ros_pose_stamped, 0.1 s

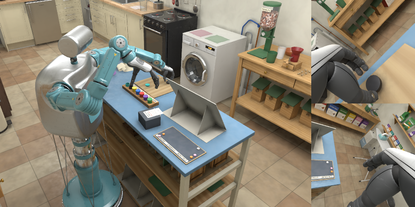R 489 -231 488, 0 0 -100, 100 0 0, 96, tips 15 -12 123, 21 106 124, 4 106 125. L 517 661 48, 0 0 -100, -77 -64 0, 46, tips 15 -16 124, 24 -77 125, 6 -77 125. Base. Camera 703 -1304 1090, -12 83 -55, 99 15 0
right_pose: {position: {x: 0.4888, y: -0.2306, z: 0.4875}, orientation: {x: -0.707, y: -0.707, z: 0.000, w: 0.001}}
right_gripper: {position: 0.0960}
right_thumb: {thumb_x: 0.0150, thumb_y: -0.0120, thumb_z: 0.1231}
right_index: {index_x: 0.0212, index_y: 0.1056, index_z: 0.1243}
right_middle: {middle_x: 0.0040, middle_y: 0.1063, middle_z: 0.1253}
left_pose: {position: {x: 0.5170, y: 0.6615, z: 0.0483}, orientation: {x: -0.905, y: 0.425, z: 0.001, w: 0.000}}
left_gripper: {position: 0.0464}
left_thumb: {thumb_x: 0.0150, thumb_y: -0.0158, thumb_z: 0.1242}
left_index: {index_x: 0.0241, index_y: -0.0771, index_z: 0.1253}
left_middle: {middle_x: 0.0065, middle_y: -0.0774, middle_z: 0.1248}
base: {forward: 0.0000, left: 0.0000, turn_left: 0.000}

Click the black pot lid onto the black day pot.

right_pose: {position: {x: 0.4888, y: -0.2306, z: 0.4874}, orientation: {x: -0.707, y: -0.707, z: 0.000, w: 0.001}}
left_pose: {position: {x: 0.5170, y: 0.6615, z: 0.0373}, orientation: {x: -0.905, y: 0.425, z: 0.001, w: 0.000}}
left_gripper: {position: 0.0467}
left_thumb: {thumb_x: 0.0151, thumb_y: -0.0159, thumb_z: 0.1242}
left_index: {index_x: 0.0241, index_y: -0.0770, index_z: 0.1253}
left_middle: {middle_x: 0.0065, middle_y: -0.0780, middle_z: 0.1248}
base: {forward: 0.0001, left: -0.0001, turn_left: 0.000}
